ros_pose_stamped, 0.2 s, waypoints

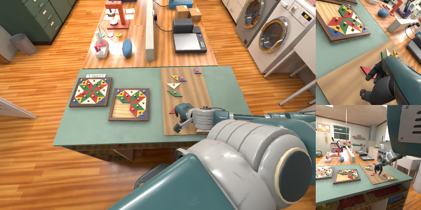R 284 -279 67, 0 0 -100, 99 -10 0, 12, tips 15 28 125, 15 66 125, 6 44 74, -10 40 66, -21 39 60. Base. Head -32 60. Camera 108 -41 694, 42 -26 -87, -52 -85 0
pose: {position: {x: 0.2839, y: -0.2791, z: 0.0674}, orientation: {x: -0.742, y: -0.670, z: 0.000, w: 0.000}}
gripper: {position: 0.0118}
thumb: {thumb_x: 0.0152, thumb_y: 0.0278, thumb_z: 0.1246}
index: {index_x: 0.0152, index_y: 0.0658, index_z: 0.1253}
middle: {middle_x: 0.0062, middle_y: 0.0435, middle_z: 0.0742}
ring: {ring_x: -0.0099, ring_y: 0.0400, ring_z: 0.0660}
little: {little_x: -0.0211, little_y: 0.0390, little_z: 0.0596}
base: {forward: 0.0000, left: 0.0000, turn_left: 0.000}
head: {pan: -0.551, tilt: 1.052}

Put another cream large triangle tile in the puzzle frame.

pose: {position: {x: 0.2506, y: -0.3080, z: 0.0662}, orientation: {x: -0.747, y: -0.665, z: 0.002, w: -0.001}}
gripper: {position: 0.0128}
thumb: {thumb_x: 0.0152, thumb_y: 0.0279, thumb_z: 0.1246}
index: {index_x: 0.0151, index_y: 0.0656, index_z: 0.1252}
middle: {middle_x: 0.0065, middle_y: 0.0437, middle_z: 0.0745}
ring: {ring_x: -0.0099, ring_y: 0.0401, ring_z: 0.0654}
little: {little_x: -0.0218, little_y: 0.0392, little_z: 0.0591}
base: {forward: 0.0001, left: 0.0001, turn_left: 0.000}
head: {pan: -0.547, tilt: 1.050}
